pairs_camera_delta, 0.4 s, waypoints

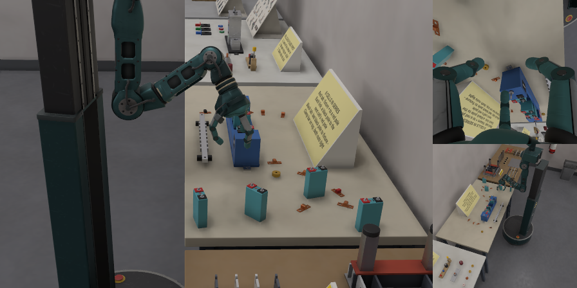R 60 -20 1624, 13 82 56, -58 -39 71, 79, tips 0 -48 153, 42 24 153, -41 24 152. Base. Camera 856, 3 -90 -44

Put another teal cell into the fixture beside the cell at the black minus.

position x=-36 y=+58 z=-96 rotation rx=+4.6 ry=+22.6 rz=+9.5 grip=+1 thumb thumb_x=+0 thumb_y=+0 thumb_z=+0 index index_x=+0 index_y=+1 index_z=+0 middle middle_x=+1 middle_y=+0 middle_z=+0
